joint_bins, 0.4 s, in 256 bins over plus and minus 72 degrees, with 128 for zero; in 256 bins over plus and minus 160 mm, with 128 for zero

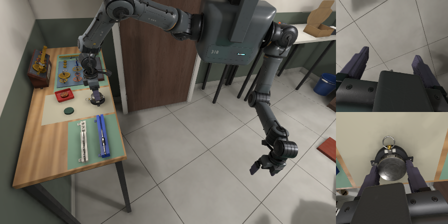R joints -53 137 -65 102 36 17 -172, 160 -687 895, 0 0 -100, -90 -44 0, 58. L joints 14 -1 -5 87 2 -101 4, 510 206 770, 0 0 -100, 0 -100 0, 94. Torso joints 418. Camera 926 -332 1566, -70 5 -71, -1 100 9

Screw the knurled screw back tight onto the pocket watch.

127 127 129 127 127 127 128 129 128 128 128 128 128 128 128 255 128
